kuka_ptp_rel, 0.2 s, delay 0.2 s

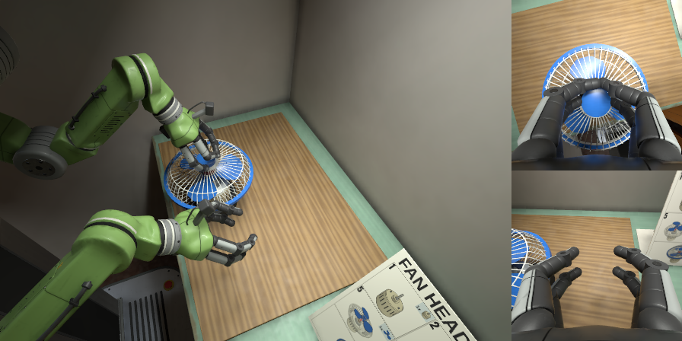R joints -23 -68 64 115 145 68 -90, 438 -109 985, 81 9 -57, 11 -99 0, 50, tips 18 -33 147, 18 33 146, -18 33 147, -18 -33 147. L joints -13 -49 83 96 49 -130 135, 435 108 1001, 42 -12 -90, -28 -96 0, 0, tips 18 8 140, 18 -2 138, -18 -28 146, -18 28 147. Torso joints 702. Base. Camera 375 -378 1505, 22 60 -76, 93 -36 -1

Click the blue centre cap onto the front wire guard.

R: PTP_REL {A1 0.03, A2 0.00, A3 0.08, A4 0.00, A5 0.01, A6 0.10, A7 -0.09}
L: PTP_REL {A1 -0.03, A2 0.12, A3 -0.72, A4 0.21, A5 -0.43, A6 0.63, A7 -0.40}
L: SET_thumb({thumb_x 0.0, thumb_y 13.5, thumb_z 6.7})
L: SET_index({index_x 0.0, index_y -16.9, index_z 10.1})
L: SET_middle({middle_x 0.0, middle_y -17.1, middle_z 12.9})
L: SET_ring({ring_x 0.0, ring_y 17.3, ring_z 13.2})
